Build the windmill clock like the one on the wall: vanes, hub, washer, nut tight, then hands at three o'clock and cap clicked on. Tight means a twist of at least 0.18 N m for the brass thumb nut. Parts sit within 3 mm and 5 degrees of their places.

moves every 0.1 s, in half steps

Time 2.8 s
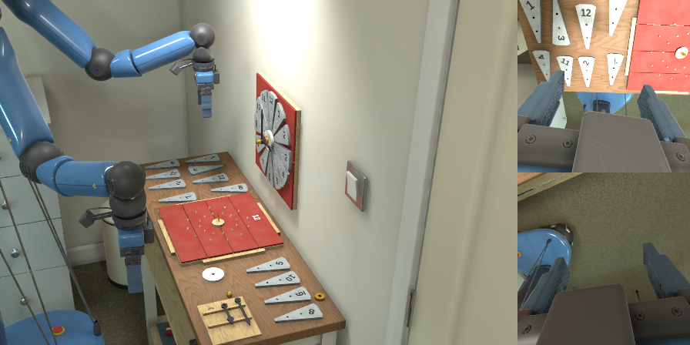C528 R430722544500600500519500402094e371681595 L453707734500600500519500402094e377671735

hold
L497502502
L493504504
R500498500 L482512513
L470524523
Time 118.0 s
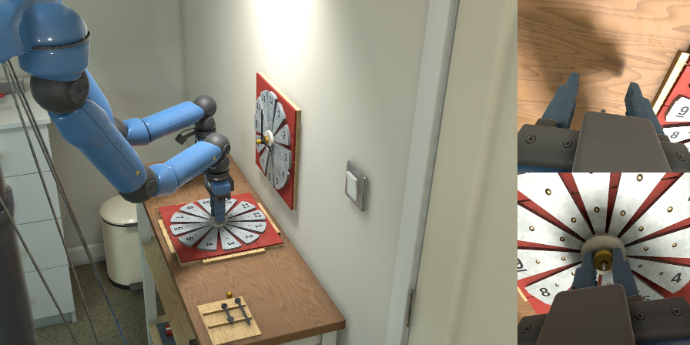C528 R466768675500600500528500404023e422702609 L453765740500600500534500406059e388708693

R503500501502618499500
R503500501500616500500
R502500499500616500500
R502500499502616499500
R502500499500616500500
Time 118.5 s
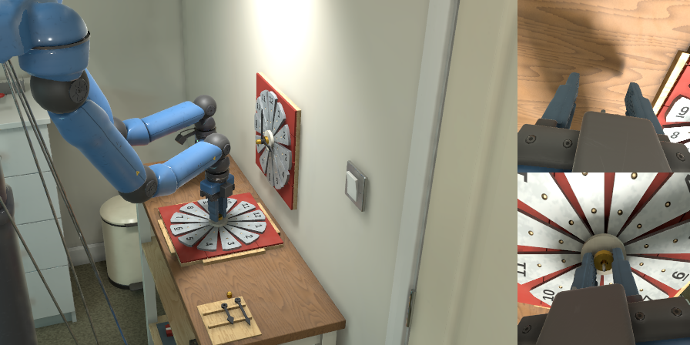C528 R466768675500600500426500433023e422702609 L453765740500600500534500406059e388708693

R502500499500616500500
R502500499500616500500
R502500499500618500500
R502500499499590498500
R500500500500542500500
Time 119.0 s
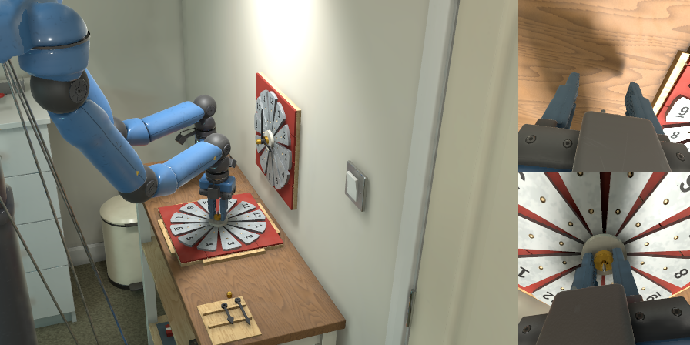C528 R466768675500600500404500529023e422702609 L453765740500600500534500406059e388708693

hold
hold
R500500500500500500510
hold
hold
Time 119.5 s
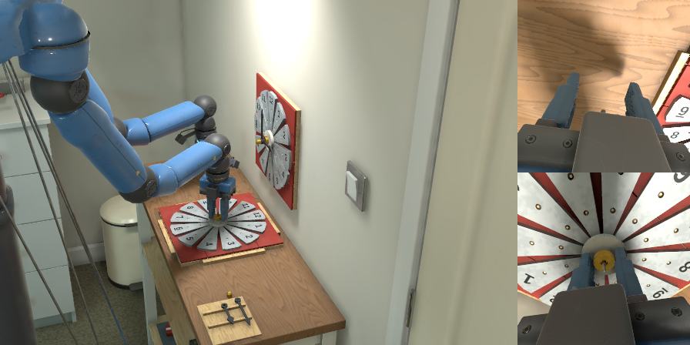C528 R466768675500600500406500534033e422702609 L453765740500600500534500406059e388708693

hold
R499500498500492500500
R499498498500450500500
R500498500500406500500
R500500500500388500500
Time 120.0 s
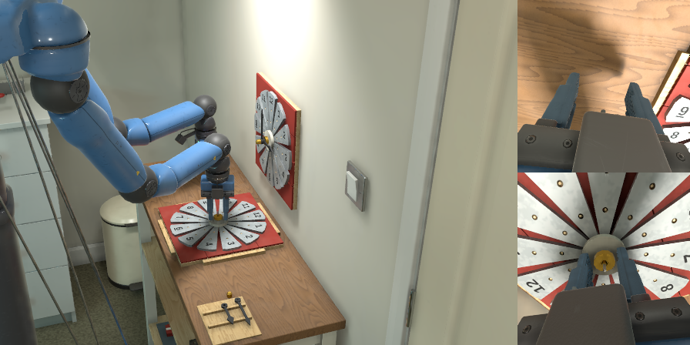C528 R466768675500600500401500486033e422702609 L453765740500600500534500406059e388708693

R500500500500384500500
R500500500500384500500
R500500500500384500500
R500500500500384500500
R499498498500384500500
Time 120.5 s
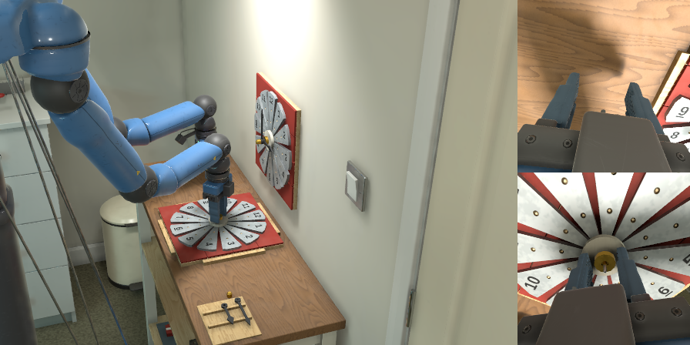C528 R466768675500600500468500405033e422702609 L453765740500600500534500406059e388708693

R499498498500384500500
R500500500500384500500
R500500500500384500500
R500500500500382500500
R500500500500384500500
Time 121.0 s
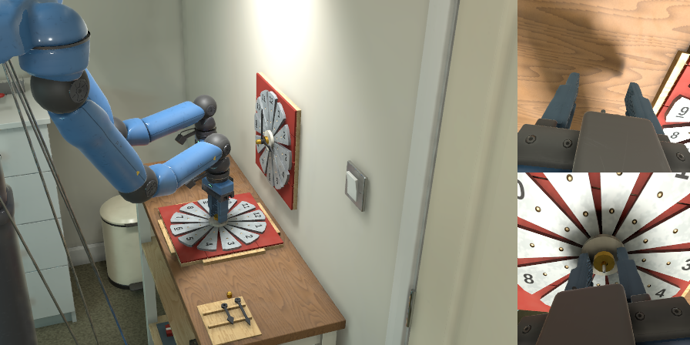C528 R466768675500600500572500430033e422702609 L453765740500600500534500406059e388708693

R500498500500384500500
R500498500500384500500
R499500498500384500500
R499500498500384500500
R500500500500384500500
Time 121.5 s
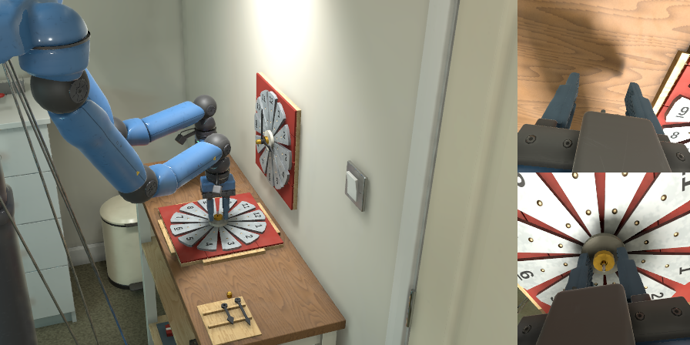C528 R466768675500600500594500533033e422702609 L453765740500600500534500406059e388708693

R500500500500384500500
R500498500500384500500
R500498500500382500500
R500500500502382499500
R500500500502384499500
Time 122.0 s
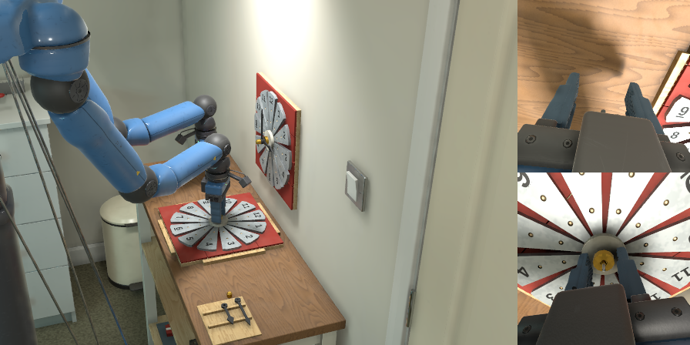C528 R466768675500600500511500599033e422702609 L453765740500600500534500406059e388708693

R500500500500384500500
R500498500499384498500
R497500499499392498481
R497500499500432500500
hold
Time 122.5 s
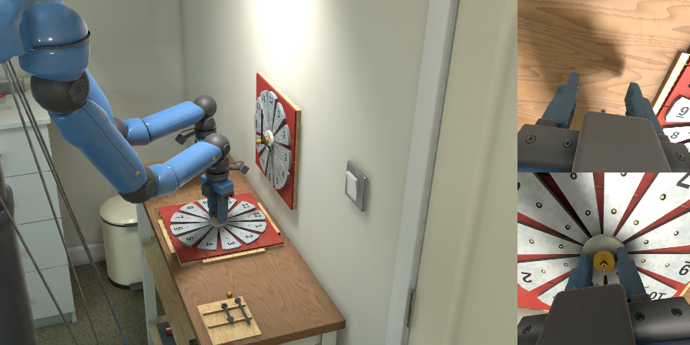C528 R466768675500600500433500575033e422702609 L453765740500600500534500406059e388708693

hold
hold
R500500500500500500500
R500500500500508500500
R500500500500550500500
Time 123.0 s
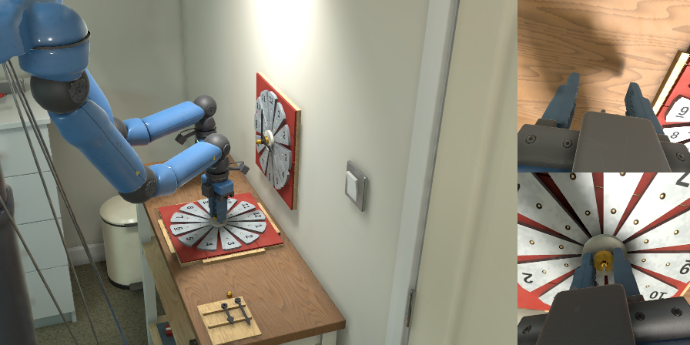C528 R466768675500600500438500579024e422702609 L453765740500600500534500406059e388708693

R500500500500594500500
R500500500500612500500
R500500500500616500500
R500500500500616500500
R500500500500616500500
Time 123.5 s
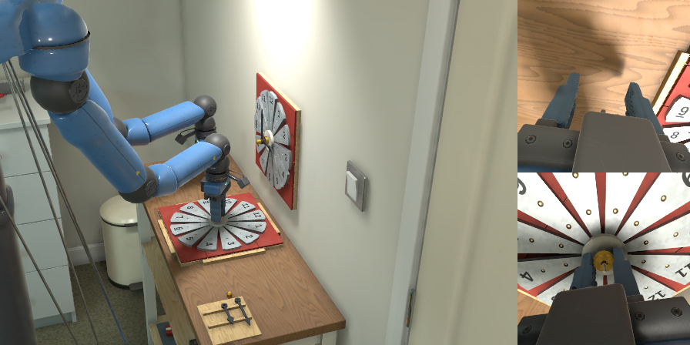C528 R466768675500600500540500592024e422702609 L453765740500600500534500406059e388708693

R500500500500616500500
R500500500500616500500
R500500500500616500500
R500500500502616499500
R500500500502616499500
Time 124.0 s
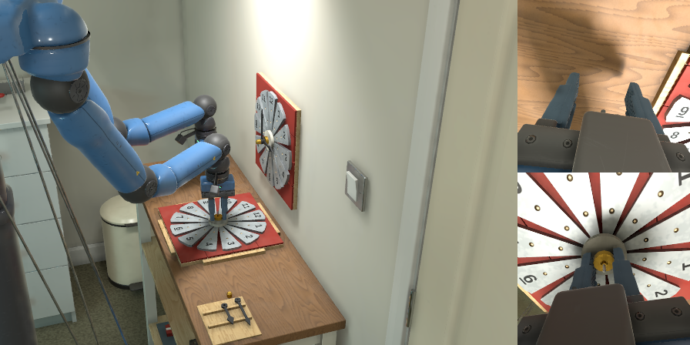C528 R466768675500600500600500505024e422702609 L453765740500600500534500406059e388708693

R500500500500618500500
R500500500500618500500
R500500500500616500500
R500500500500616500500
R500500500500616500500
